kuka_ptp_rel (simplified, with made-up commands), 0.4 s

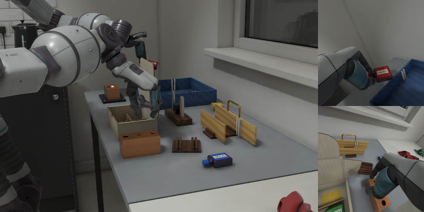R joints 36 54 -51 129 19 -86 94, 531 -205 119, 4 20 -98, 86 -50 -7, 16, tips 21 32 153, 23 84 155, 9 54 93. L joints 33 63 -43 118 4 -105 117, 578 500 166, 27 26 -93, -21 -92 -33, 2, tips 21 -44 153, 24 -75 154, 9 -56 79. Torso joints 551. Base. Camera 460 -1279 440, 10 96 -27, 99 -11 -3

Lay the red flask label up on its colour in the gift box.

R: PTP_REL {A1 0.75, A2 -0.93, A3 2.39, A4 -8.24, A5 -2.00, A6 -2.45, A7 8.50}
R: GRIP(16.2)
L: PTP_REL {A1 2.19, A2 -1.78, A3 -10.25, A4 8.98, A5 -14.58, A6 -3.70, A7 -6.22}
L: GRIP(0.0)
SET_torso({t1 0.9})
